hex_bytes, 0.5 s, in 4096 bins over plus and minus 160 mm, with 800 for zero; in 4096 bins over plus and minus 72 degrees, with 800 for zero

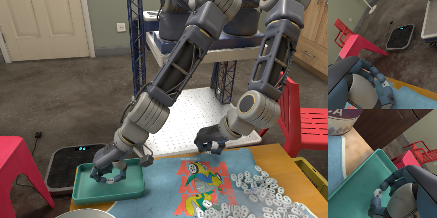R -140 507 465, 0 100 -1, -99 0 -11, 9, tips 15 23 91, 15 53 92, 5 37 54, -9 35 48. L 122 510 574, 1 100 6, 92 2 -39, 5, tips 15 -26 91, 15 -50 92, 5 -36 54, -8 -34 49. Camera 520, 0 53 85, 100 1 0

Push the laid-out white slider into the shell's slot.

8017F86BB81D92A6E1FFF80080080080080080080080D7F880080C7EA7F57F670C82892067DFFF8008008008008008008007F37FD8007F37F1
